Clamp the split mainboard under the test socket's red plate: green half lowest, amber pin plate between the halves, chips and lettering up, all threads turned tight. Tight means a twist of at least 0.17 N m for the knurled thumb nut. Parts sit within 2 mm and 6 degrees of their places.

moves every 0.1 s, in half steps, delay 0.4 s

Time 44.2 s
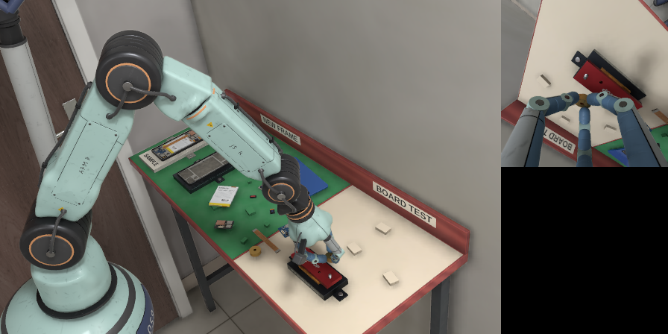C536 R502720455528596506438513577017t500482645i511506645m484509646e433590448

hold
hold
R499500502504512497500
R499500502506526492500
R497500501508532488500
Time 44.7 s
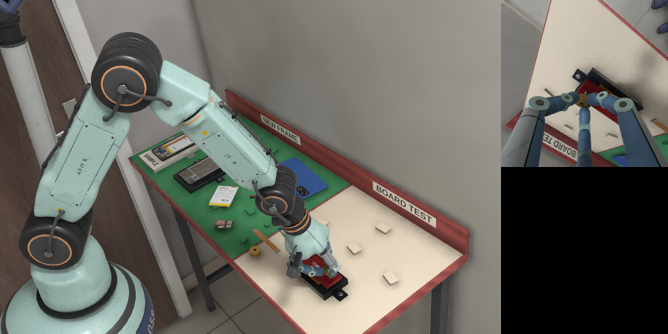C536 R500721451528596505440513579017t500482645i511506645m484509646e433590447

R497500501508532488500
R497500501507528490500
R497500501506522492500
R499500502504514495500
hold
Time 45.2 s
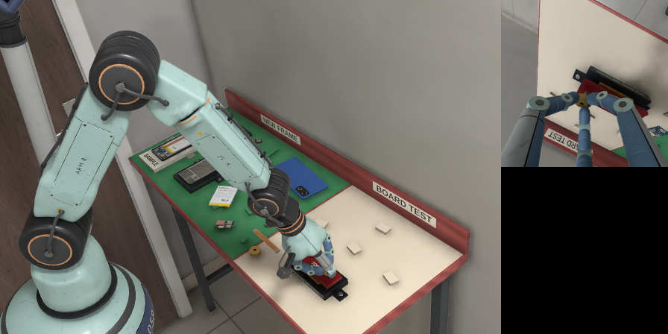C536 R500721451536593503459512591017t500482645i511506645m484509646e432589447

R500500500500500500500
hold
Rm510492494
hold
R500502500504508502500
R500502500508520502500
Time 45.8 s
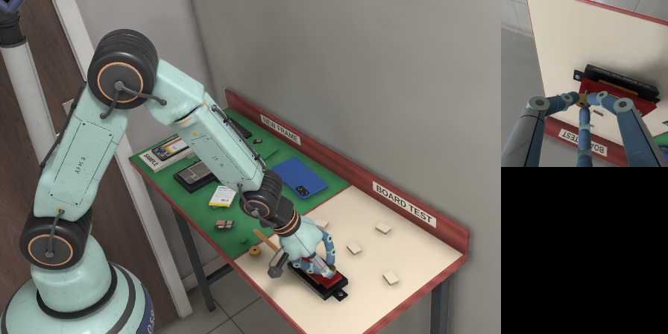C536 R500721451539592502470511595017t500482645i511506645m484509646e432589448

R500502500510522503500
R499504502508518502500
R502506501504510502500
R502506501502504501500
R500506500502504501500
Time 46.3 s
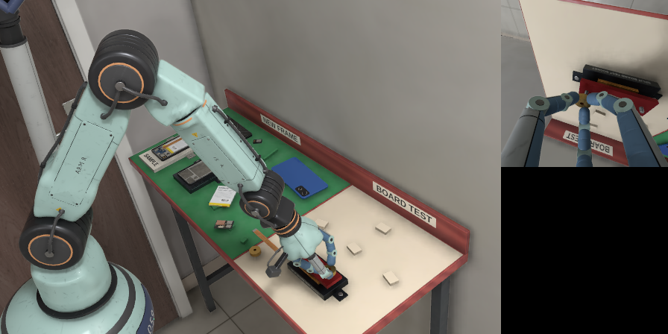C536 R500722451538592502481505598017t500482645i511506645m484509646e432589448

R500506500
Rt499504498i495497497m510493494
Rt499504499i493496497m511492494
Rt499505498i492496496m511492493
hold
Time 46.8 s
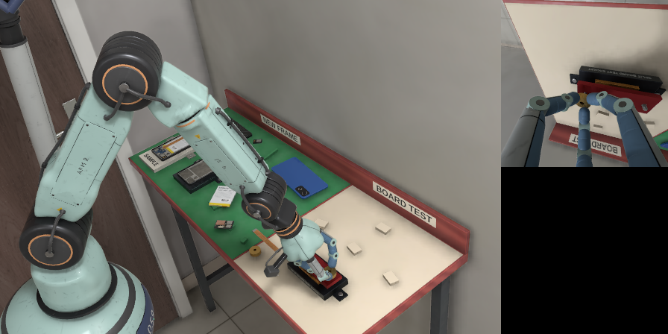C536 R500724452538593502487503599016t500484645i511506645m484509646e434590448

Rt500504498i493497496m510493494
Rt500502500i497499499m504497498
Rt500499500i501500500m499500500
Rt500497500i503501500m497501500
Rt500495500i504502500m496502500
Rt500492501i510506500m494504500
Ri509505501m495503501
Rt500497501i506504501m498501501
Rt500499501
R502500501496490505500
R502500501491474509500
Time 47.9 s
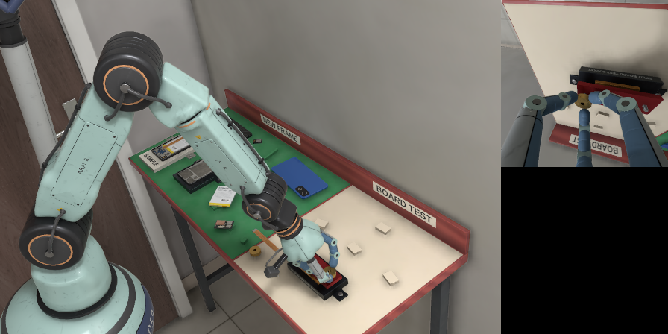C536 R500724451538593502487503599029t500477645i518510646m479512646e434590448

R504502500484454514500
R504502500477432520500
R507502499475416523500
R507502499478408527500t500502500i499499500m501499500
R507502499482406527500t500503499i496497498m505497498
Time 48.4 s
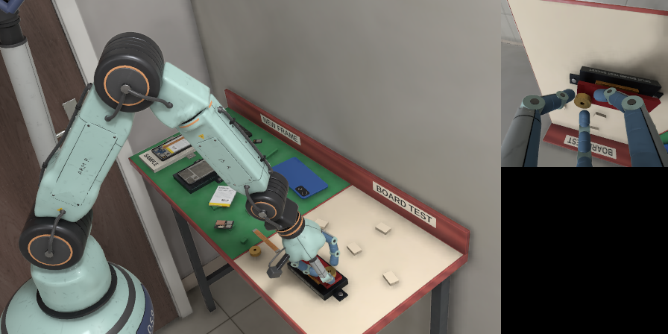C536 R500724452533594503473506596034t500475646i522513647m478513647e435591448

R508502502488414525500t500501500i499499500m501499500
R506502501495432520500
R504502500498454513500t500502501i499500501m501499501
R500500500499476506500t500504500i497498500m504498500
Rt500505500i496498500
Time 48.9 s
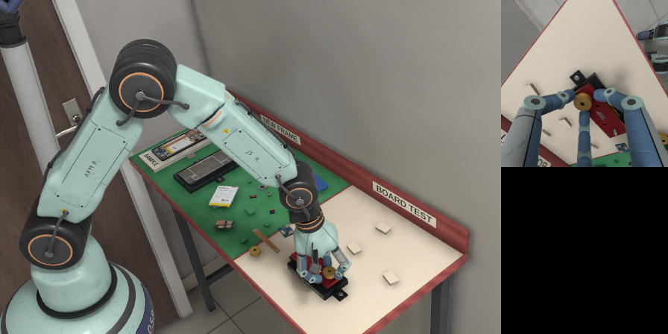C536 R501724451509600501410508544030t500477646i520511646m480511646e441596448

R500500500t500505500i496498500m505498500
Rt500499500i496498500m501500500
Rt500502499i498498499m503498499
Rt500507496i492495495m509494495
Rt500513494i487492492m515491491
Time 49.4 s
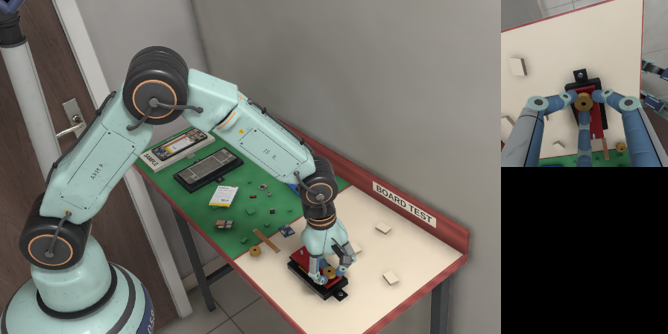C536 R502725451500600500401500515024t500479647i517510646m483510647e443598448

Rt500514494i485491491m517490490
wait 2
R500500500500524500500i486491492m515490491
R500500500500552500500
R500500500500580500500
R500500500500600500500
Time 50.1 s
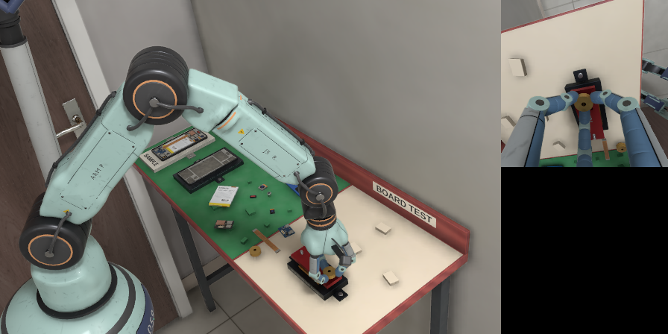C536 R502725451500600500401500515021t500481646i515509646m484509646e443598448

R500500500500606500500
R500500500500608500500
R500500500502610501500
R501500498502610501500
R499500497500610500500
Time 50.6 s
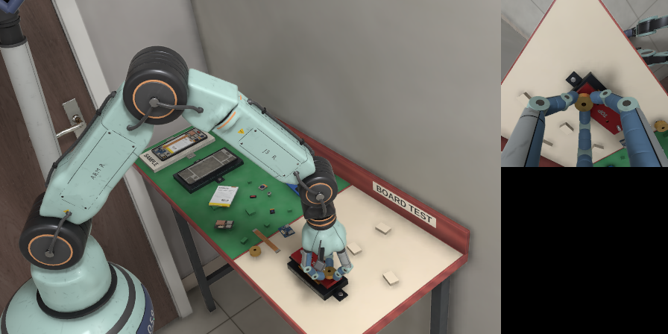C536 R502725451500600500440500580021t500481646i516509646m484510646e443598449

R498500499500612500500
R498500499500610500500
R499500497500610500500i485491492m514488491
R499500497500610500500
R498500499502610501500
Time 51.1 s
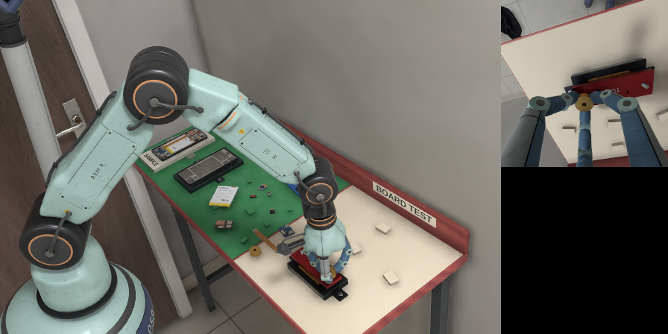C536 R502725452500600500538500593021t500482646i516509646m485510646e443598449

R498500499502610501500
R498500499500610500500
R498500499500610500500
R498500499500610500500
R498500499500610500500
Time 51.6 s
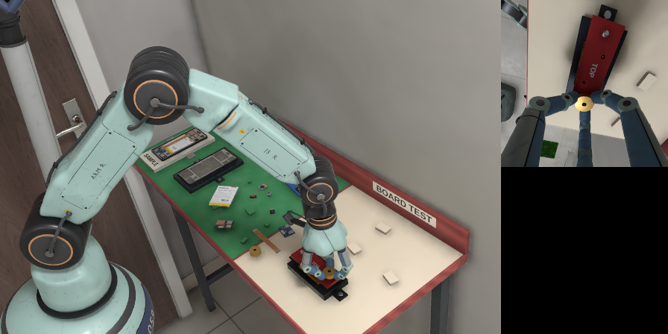C536 R502725452500600500599500513021t500482646i516510646m485510646e443599449

R498500499500610500500
R496500498500610500500
R498500499500610500500
R498500499500610500500
R497500501500608500500
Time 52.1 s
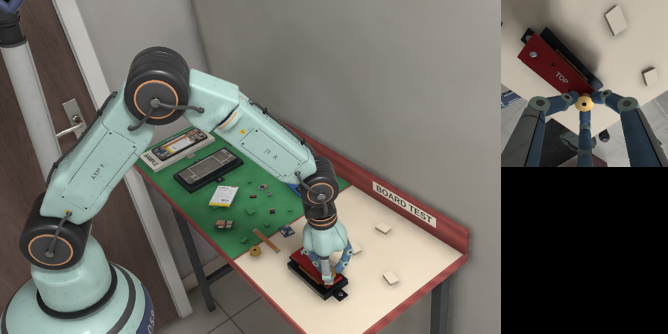C536 R502725451500600500562500421021t500482646i516510646m485510646e443599449

R497500501500610500500m513487492
R498500499500610500500
R498500499500610500500
R497500501500608500500
R499500502500590500500
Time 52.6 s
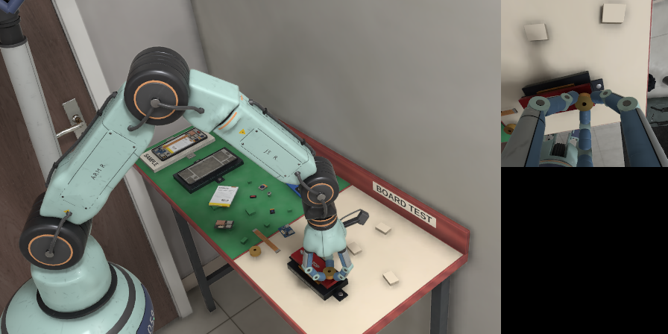C536 R502725451500600500463500407021t500481646i516509646m485510646e443599448

R499500502500568500500
R500500500500540500500
R500500500500514500500
hold
hold
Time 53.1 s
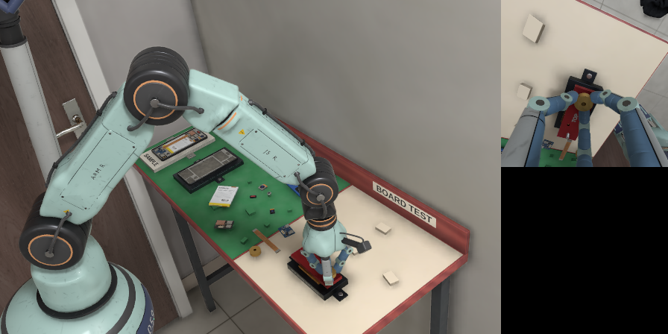C536 R502725451500600500405500470021t500481646i515509646m484509646e443598448

R500500500500494500500t500507497i493495496m507494496
R499500502500486500500t500499500i499500500m501500500
R499500502500468500500t500498500i502501500m498501500
R500500500500448500500t500497500i503501500m497502500
R500500500500422500500
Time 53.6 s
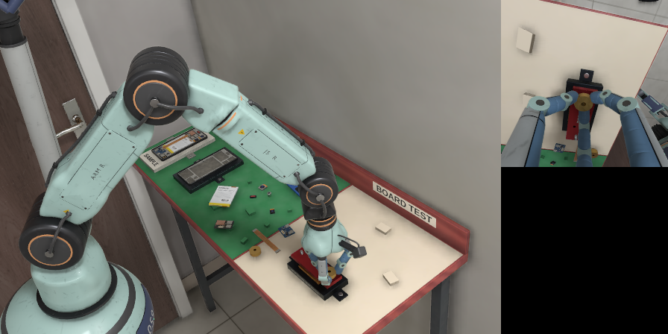C536 R502725451500600500403500475021t500481646i515509646m484509646e443598448

R500500500500400500500
R500500500500394500500
R500500500500392500500i501501500
R500500500500392500500m499501500
R500500500500392500500
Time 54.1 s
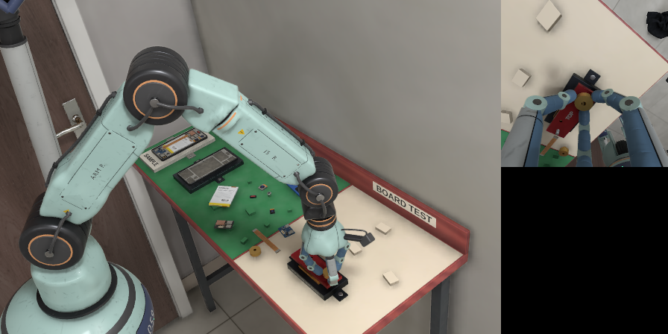C536 R502725451500600500434500425028t500477647i519511646m481511646e443598448

R500500500500390500500
R500500500500392500500
R500500500500390500500
R500500500500390500500
R500500500500392500500
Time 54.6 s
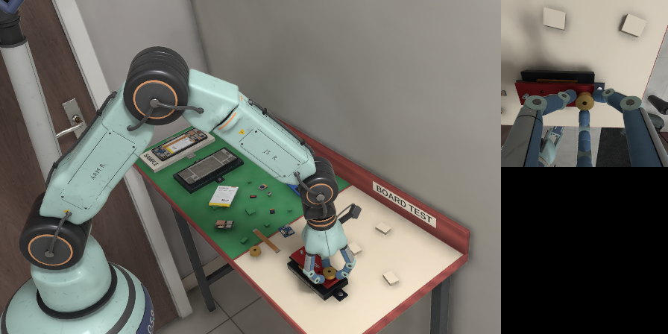C536 R502725451500600500530500405030t500477647i519511646m480511646e443598448

R500500500500392500500
R500500500500390500500
R500500500500392500500
R500500500500394500500i501500500
R500500500500390500500
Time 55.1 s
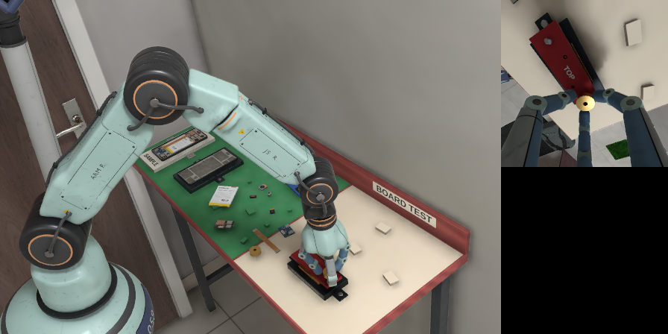C536 R502725451500600500597500477030t500477647i520512646m480512646e443598448

R500500500500392500500
R500500500500390500500
R500500500500392500500
R500500500500394500500
R500500500498392499500
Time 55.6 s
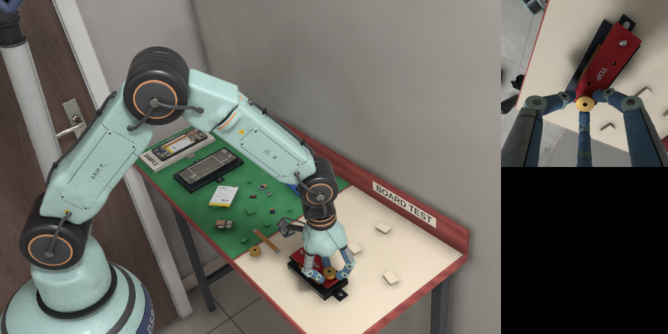C536 R502725451500600500569500572030t500477647i520512646m480512646e443598448

R500500500498392499500
R500500500500392500500
R500500500500392500500
R500500500500392500500
R500500500500394500500
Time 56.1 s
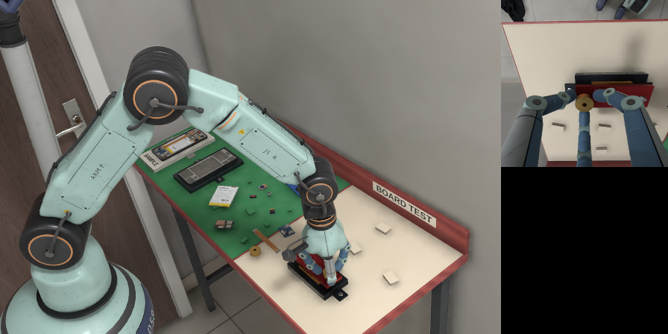C536 R502725451500600500474500597030t500477647i520512646m480512646e443598449

R500500500500414500500
R500500500500436500500t500505500i497498500m504498500
R500500500500460500500
R500500500500480500500t500502500i497498500m504498500
R500500500500496500500t500499499i496498500m502499500
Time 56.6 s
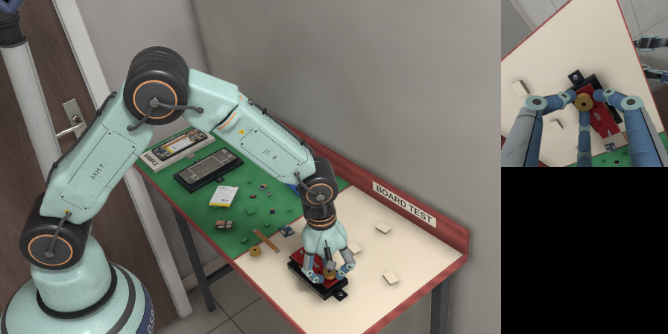C536 R502725451500600500406500534030t500477647i520512646m480512646e443598448

R500500500500512500500m499500500
R500500500500532500500i496498501
R500500500500554500500t500504499i497499498m505497498
R500500500500578500500t500508497i492496495m511494495
R499500502500598500500t500509497i491496494m512494495
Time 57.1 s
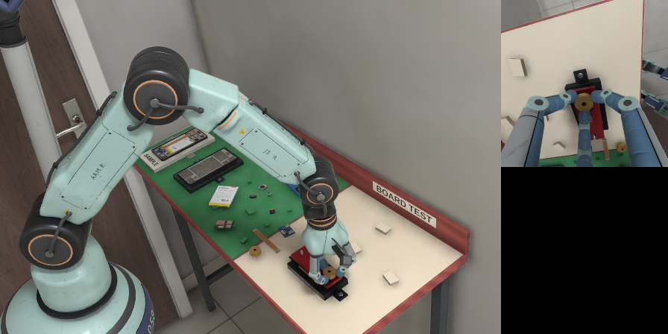C536 R502725451500600500402500519025t500478646i517509646m482510647e443598448

R500500500500608500500t500508497i489495494m512493494
R500500500500608500500t500509496i487495494m513492493
R500500500500608500500t500510496i486494493m514490492
R500500500500608500500t500511495i484493492m516489491
R500500500500608500500
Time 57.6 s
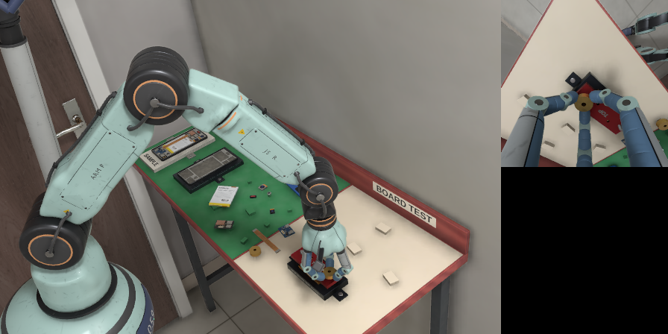C536 R502725451500600500442500582021t500481646i516508646m484510646e443598448

R500500500500610500500i484494492
R501500498500608500500
R501500498502610501500
R501500498502608501500
R499500497500608500500
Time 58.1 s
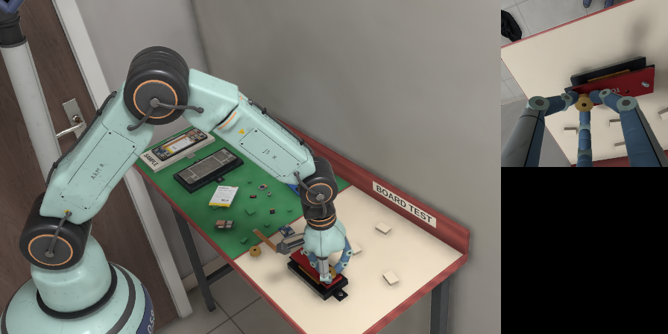C536 R502725452500600500541500591020t500482645i516508646m484510646e443598449

R499500497500610500500
R499500497500610500500
R499500497500608500500
R499500497500608500500
R499500497500608500500
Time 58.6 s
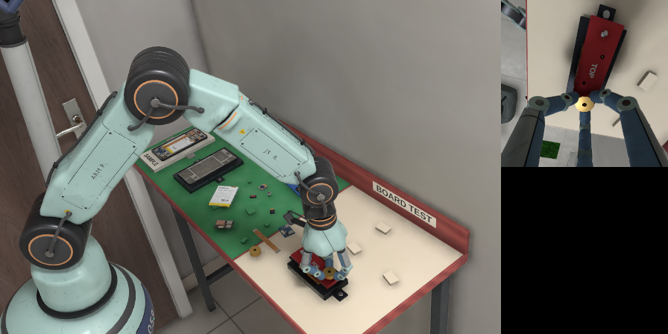C536 R502725452500600500599500511020t500482645i516508646m484510646e443599449

R499500497500608500500i483495492
R496500498500608500500
R496500498500610500500
R496500498500610500500
R496500498500610500500
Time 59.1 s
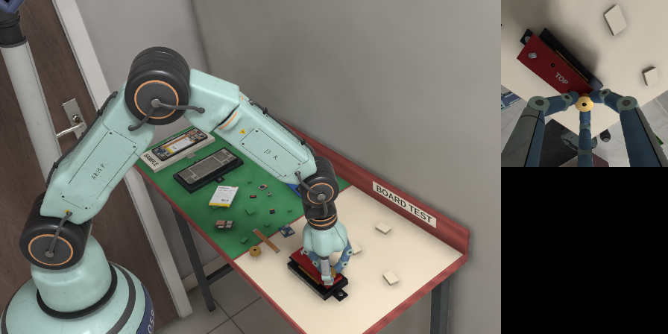C536 R502725452500600500561500421020t500482645i516508646m484510646e443599449

R496500498500610500500
R496500498500610500500
R496500498500610500500
R497500501500608500500i483496492m515489491
R497500501500590500500
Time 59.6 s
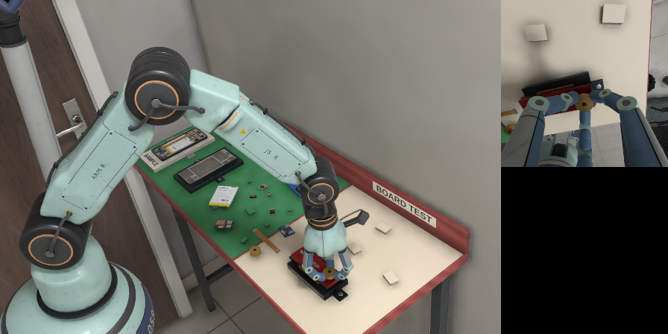C536 R502725451500600500463500407020t500482645i516508646m484510646e443599449

R497500501500570500500
R497500501500540500500
hold
hold
R497500501500494500500t500508497i488497495m512492494
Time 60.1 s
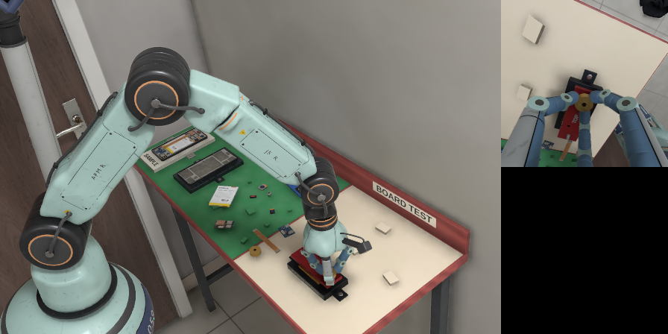C536 R502725451500600500404500471020t500482645i516508646m484509646e443599448

R497500501500484500500t500503499i496499498m504497498
R497500501500466500500t500499500i501500500m499501500
R499500502500446500500t500498500i502501500m498502500
R499500502500422500500
R499500502500400500500i501501500
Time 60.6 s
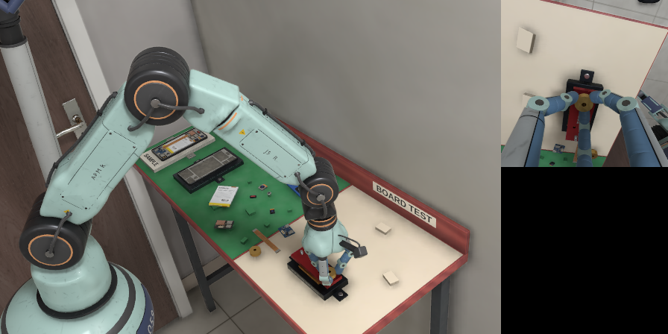C536 R502725451500600500404500472021t500481646i516508646m483509646e443599448

R498500499499392502500t500500499
R500500500499390502500
R500500500500392500500t500501500
R500500500500392500500
R500500500500390500500t500501500
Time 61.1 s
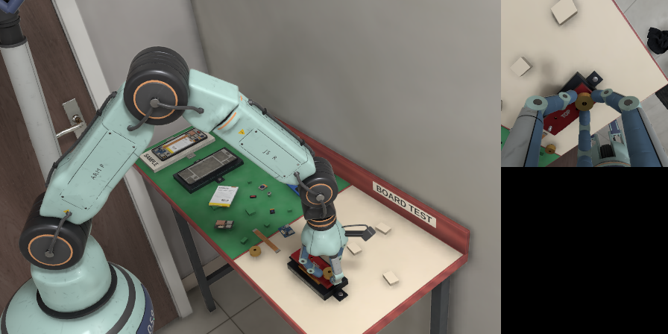C536 R502725451500600500451500413027t500479646i518510646m481511646e443599449

R500500500500390500500
R500500500500392500500
R500500500500392500500i499499499
R500500500500392500500
R500500500499392502500
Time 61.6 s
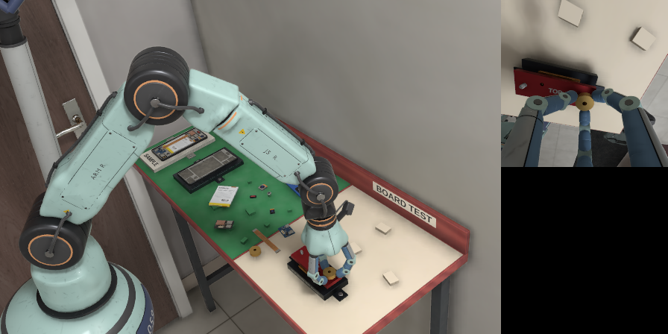C536 R502725451500600500549500413027t500479646i519510646m481511646e443599449

R498500499499392502500
R500500500500392500500
R500500500500390500500
R500500500500392500500
R500500500500392500500
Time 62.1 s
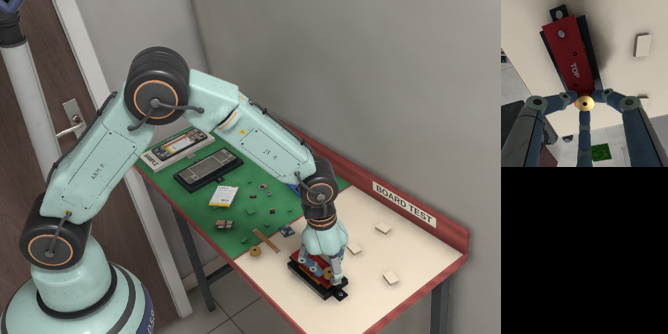C536 R502725451500600500600500497026t500479646i518510646m481511646e443599449

R500500500500390500500i501500500m499500500
R500500500500390500500
R500500500500390500500i501501500
R500500500500392500500t500499500
R500500500498390499500
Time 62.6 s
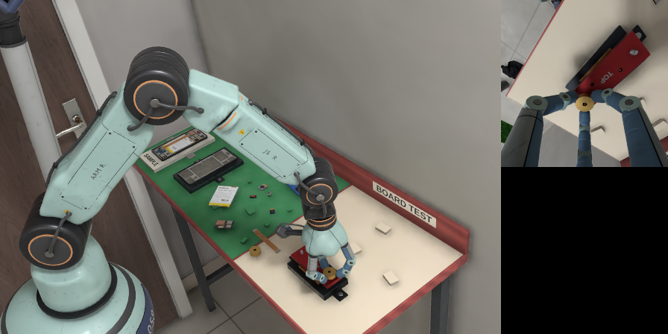C536 R502725451500600500554500584026t500479646i518510646m481511646e443599448

R500500500498390499500
R500500500500392500500t500499501i501501501
R500500500500394500500t500499501
R500500500500394500500
R500500500500412500500t500499500
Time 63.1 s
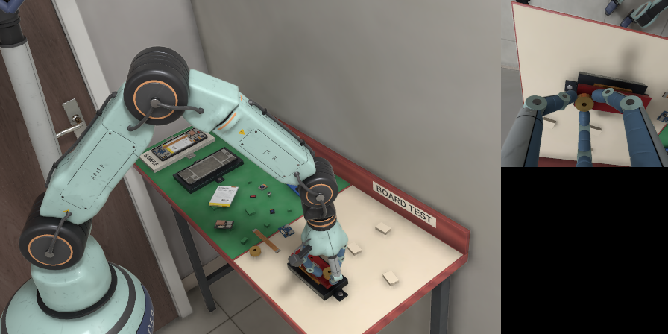C536 R502725451500600500454500589028t500478646i519511646m480511646e443598449

R500500500500436500500t500505500i496498500m504498500
R500500500500460500500
R500500500500480500500i495498500m504498500
R498500499500498500500t500499500i495498500m501500500
R498500499500512500500t500501499i499500499m501499499
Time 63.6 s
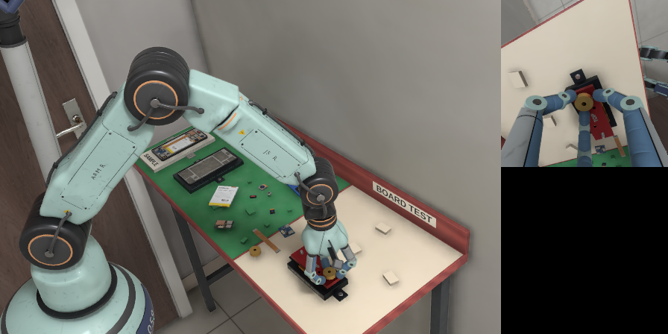C536 R502725451500600500403500524029t500478647i520511647m481511646e443599448

R500500500500532500500t500507497i494496497m508496497
R500500500500552500500t500513495i489494494m513493494
R500500500500578500500
R500500500500598500500m511492494
R499500502500608500500t500511495i487494493m513490493
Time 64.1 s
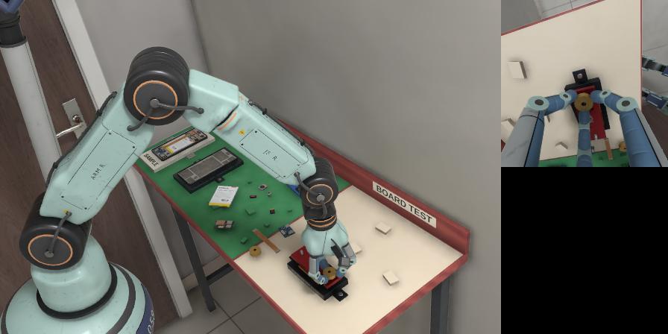C536 R502725451500600500404500527023t500479647i516509646m483510647e443599448

R499500502500608500500t500512495i485493493m514489492
R500500500500608500500t500513494i484492492m516488491
R500500500500610500500
R500500500500610500500
R500500500502610501500i484493492
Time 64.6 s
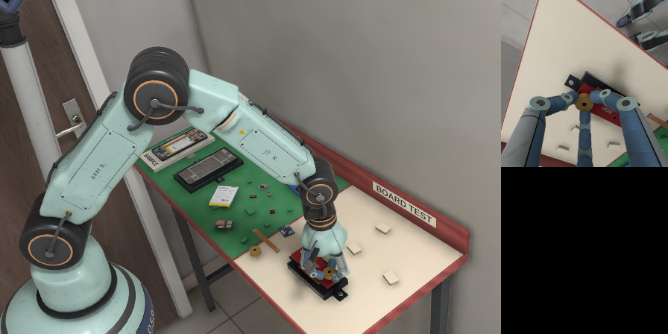C536 R502725451500600500460500592021t500481646i516508646m484510646e443599448

R500500500502610501500
R501500498500610500500
R501500498500608500500
R498500499500610500500i483493491m515487490
R499500497500610500500
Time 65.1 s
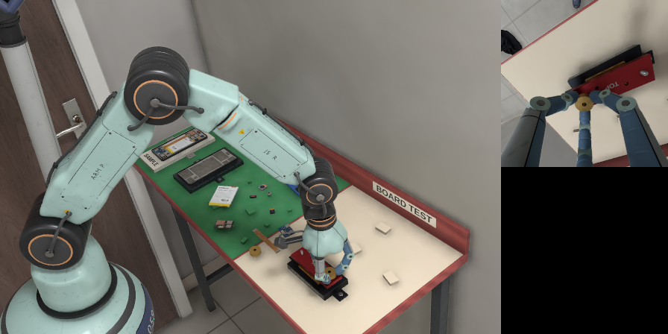C536 R502725452500600500559500581021t500482646i516508646m484510646e443599448

R499500497500610500500
R499500497500608500500
R499500497502608501500
R499500497502608501500
R498500499500612500500
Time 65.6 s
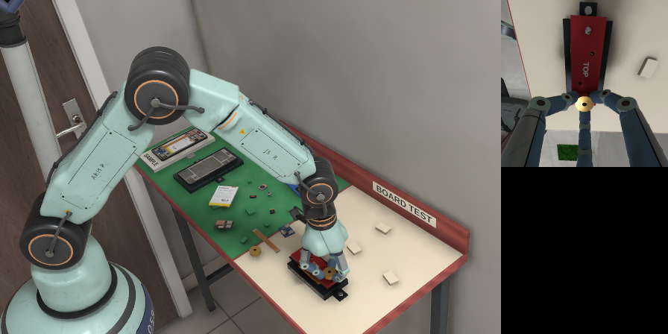C536 R502725452500600500600500491021t500482646i516509646m484510646e443599449

R496500498500608500500
R496500498500608500500
R496500498500610500500
R496500498500608500500
R496500498500610500500i483494491m514487491
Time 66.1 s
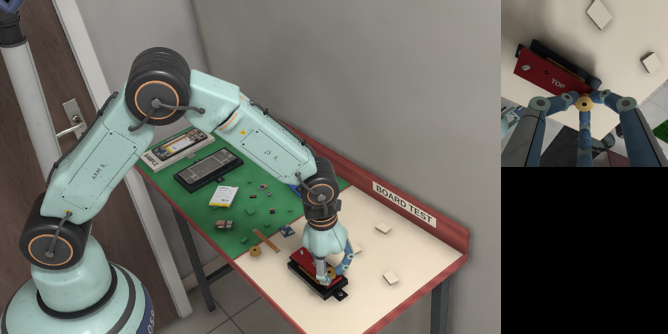C536 R502725452500600500543500410020t500482646i516508646m484510646e443599448

R498500499499610502500
R497500501499610502500
R497500501500606500500
R497498501500590500500
R497498501500570500500
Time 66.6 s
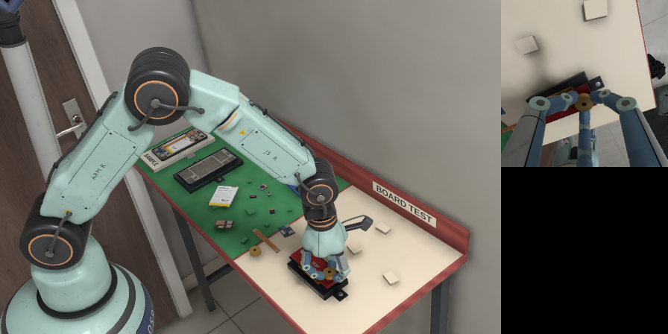C536 R502725451500600500444500417020t500481647i515508646m484509646e443599448

R497500501500540500500
hold
hold
R499498502500494500500t500510496i488496494m511491494
R499498502500484500500t500504498i496499498m504497498
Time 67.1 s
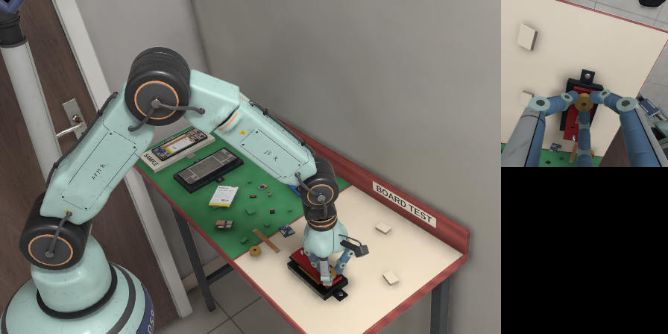C536 R502725451500600500403500476021t500481647i515508646m484509646e443599448

R497500501500466500500t500499500i501500500m499500500
R497500501500446500500t500497500i503501500m498502500
R499500502500426500500t500497500m497502500
R500500500500410500500i502501500
R500500500500402500500
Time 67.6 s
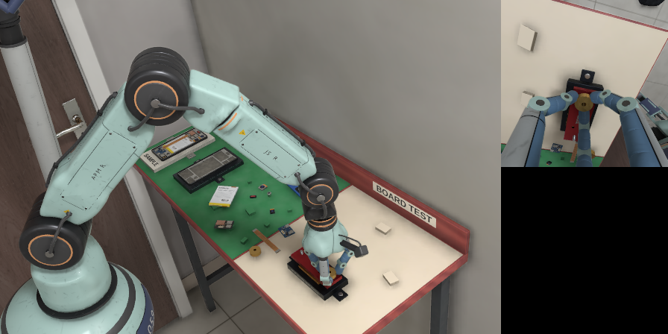C536 R502725451500600500407500464023t500480647i516509646m483509647e443599448

R500500500500400500500
R500500500500400500500
R500500500500400500500
R500500500500400500500i501501500
R500500500500402500500
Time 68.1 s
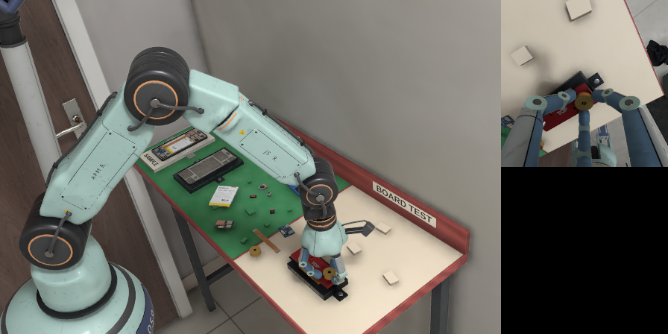C536 R502725451500600500463500407029t500477647i519510646m480511647e443599448

R500500500500402500500
R500500500500402500500
R500500500500400500500
R500500500500402500500
R500500500500400500500
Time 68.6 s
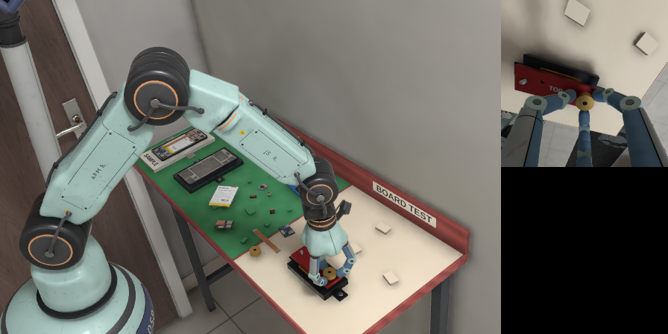C536 R502725451500600500554500416030t500477647i520511646m480511647e443599448

R500500500500400500500
R500500500500400500500
R500500500498402499500
R500500500498402499500
R500500500500404500500
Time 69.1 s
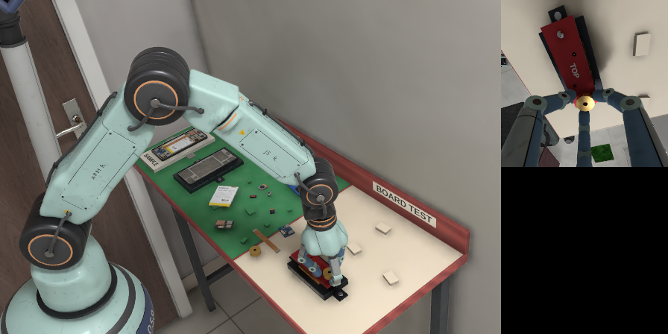C536 R502725451500600500600500495030t500477647i520511646m480511647e443599448

R500500500500416500500
R500500500500436500500t500506500i496498500m505498500
R500500500500460500500
R500500500500480500500t500506500i496498500m505498500
R500500500500496500500t500501500i499500500m502499500
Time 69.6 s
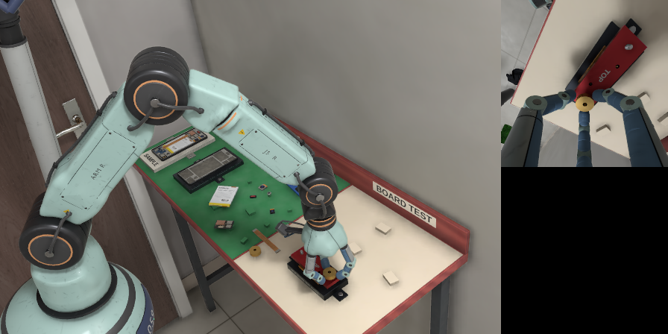C536 R502725451500600500568500574030t500477647i520511646m480511647e443599448

R500500500500512500500t500506497i493496497m508496496
R500500500499532502500t500510494i487492493m514492492
R500500500499552502500t500514493i483490490m518490489
R500500500500574500500m517490490
R500498500501590498500t500512494i484492491m516490491
